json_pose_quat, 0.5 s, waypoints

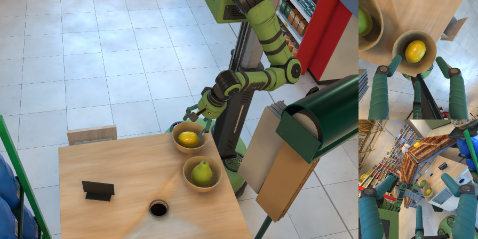R 410 -12 915, 14 96 -23, 95 -20 -25, 102. L 230 367 531, 27 -15 -95, 83 -47 31, 81. Camera 570 1143 1469, -22 -64 -74, -97 24 9
{"right": {"position": [0.410, -0.012, 0.915], "rotation": [0.464, -0.654, -0.432, -0.414], "gripper": 0.102}, "left": {"position": [0.230, 0.367, 0.531], "rotation": [0.132, 0.855, 0.496, 0.079], "gripper": 0.081}}

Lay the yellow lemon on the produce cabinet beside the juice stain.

{"right": {"position": [0.409, -0.012, 0.916]}, "left": {"position": [0.245, 0.368, 0.482], "rotation": [0.134, 0.854, 0.496, 0.074], "gripper": 0.077}}
